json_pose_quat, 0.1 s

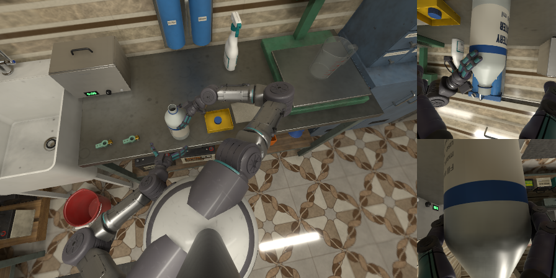R 306 -259 137, 50 59 -63, -76 65 0, 75, tips 0 -43 97, 8 43 97, -8 43 97. L 251 -145 164, 42 -80 -42, 89 46 0, 83, tips 0 63 88, 8 -63 88, -8 -62 88. Camera 12 -46 788, 21 -30 -93, -82 -57 0
{"right": {"position": [0.306, -0.259, 0.137], "rotation": [0.390, -0.377, 0.821, 0.180], "gripper": 0.075, "thumb": [0.000, -0.043, 0.097], "index": [0.008, 0.043, 0.097], "middle": [-0.008, 0.043, 0.097]}, "left": {"position": [0.251, -0.145, 0.164], "rotation": [0.459, 0.438, 0.721, -0.278], "gripper": 0.083, "thumb": [0.000, 0.063, 0.088], "index": [0.008, -0.063, 0.088], "middle": [-0.008, -0.062, 0.088]}}

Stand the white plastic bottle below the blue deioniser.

{"right": {"position": [0.309, -0.262, 0.150], "rotation": [0.393, -0.366, 0.825, 0.175], "gripper": 0.060, "thumb": [0.000, -0.001, 0.091], "index": [0.008, 0.005, 0.094], "middle": [-0.008, 0.007, 0.095]}, "left": {"middle": [-0.008, -0.063, 0.088]}}
